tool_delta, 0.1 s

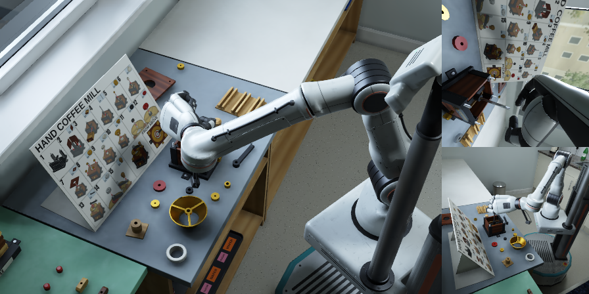R -72 1198 1199, 42 46 79, -89 0 47, 15, tips 24 41 154, 24 93 156, 9 62 105, -14 57 94, -30 55 84. Base. Camera 1389, 0 74 67, 100 1 0

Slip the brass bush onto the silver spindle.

R490487490509515505501t500500500i500500500m500500500r500500500l500500500 B500500500
